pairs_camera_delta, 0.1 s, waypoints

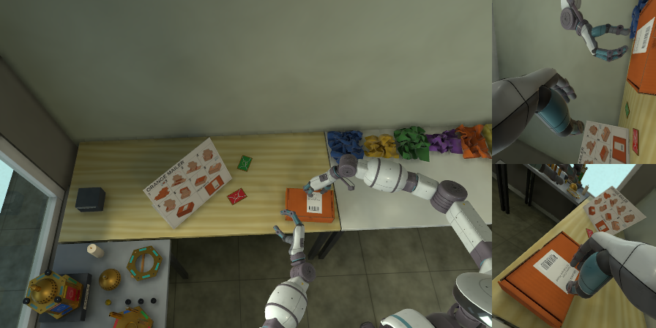R 360 147 1798, 1 49 87, -99 11 -4, 39, tips 19 27 153, 30 85 154, 6 88 154. L 162 263 1617, -65 -47 59, -46 87 19, 60, tips 21 -18 153, 30 -98 155, 6 -98 155. Base. Camera 2578, -1 -47 -88

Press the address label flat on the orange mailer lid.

R: position x=+70 y=+9 z=-60 rotation rx=+0.3 ry=+9.3 rz=+16.3 grip=+31 thumb thumb_x=+3 thumb_y=-14 thumb_z=+0 index index_x=+0 index_y=+18 index_z=+0 middle middle_x=+0 middle_y=+15 middle_z=+0 | L: position x=+2 y=+1 z=+0 rotation rx=+0.0 ry=-0.2 rz=-0.4 grip=+1 thumb thumb_x=+0 thumb_y=+0 thumb_z=+0 index index_x=+0 index_y=+1 index_z=+0 middle middle_x=+0 middle_y=+1 middle_z=+0 | base forward=+0 left=+0 turn_left=+0.0
